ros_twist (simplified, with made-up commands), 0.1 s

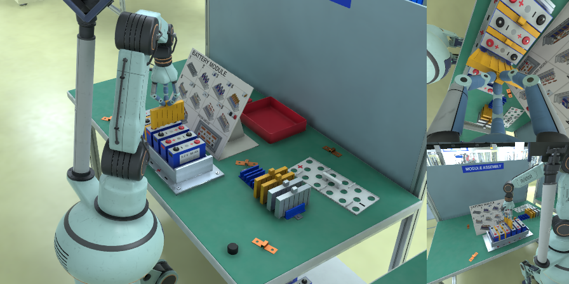R 239 260 231, 2 0 -100, 100 0 2, 9, tips 0 -12 144, 12 6 144, -11 6 145. Base. Camera -502 -1191 1153, 45 70 -56, 84 -54 0

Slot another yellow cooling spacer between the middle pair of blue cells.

twist: {linear: {x: -0.004, y: 0.006, z: -0.007}, angular: {x: 0.00, y: 0.00, z: 0.00}}
gripper: {position: 0.000}
thumb: {thumb_x: 0.000, thumb_y: 0.000, thumb_z: 0.000}
index: {index_x: 0.000, index_y: 0.000, index_z: 0.000}
middle: {middle_x: 0.000, middle_y: 0.000, middle_z: 0.000}
cmd_vel: {linear: {x: 0.000, y: 0.000}, angular: {z: 0.00}}
